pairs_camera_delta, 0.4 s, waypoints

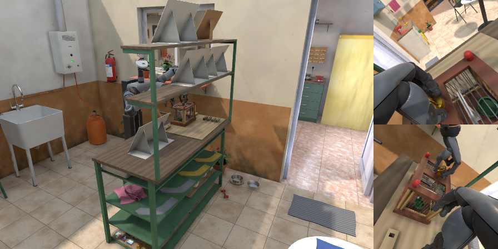R -171 -195 2394, -1 93 36, 69 -25 68, 70, tips 16 3 124, 27 90 125, 6 90 125, -13 40 66. L -38 -242 2598, 0 93 36, -90 -16 41, 24, tips 17 -26 124, 25 -65 125, 6 -66 125, -13 -42 56. Base. Camera 1857, 0 -93 -36

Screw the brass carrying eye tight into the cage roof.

R: position x=+0 y=+0 z=-1 rotation rx=+0.1 ry=+0.0 rz=+0.0 grip=+1 thumb thumb_x=+0 thumb_y=+0 thumb_z=+0 index index_x=+0 index_y=+0 index_z=+0 middle middle_x=+0 middle_y=+0 middle_z=+0 ring ring_x=+0 ring_y=+0 ring_z=-1 | L: position x=+2 y=-2 z=-2 rotation rx=+0.3 ry=-44.7 rz=-17.2 grip=+11 thumb thumb_x=+0 thumb_y=+4 thumb_z=+0 index index_x=+1 index_y=-7 index_z=+0 middle middle_x=+0 middle_y=-6 middle_z=-1 ring ring_x=+0 ring_y=+2 ring_z=+10 | base forward=+0 left=+0 turn_left=+0.0
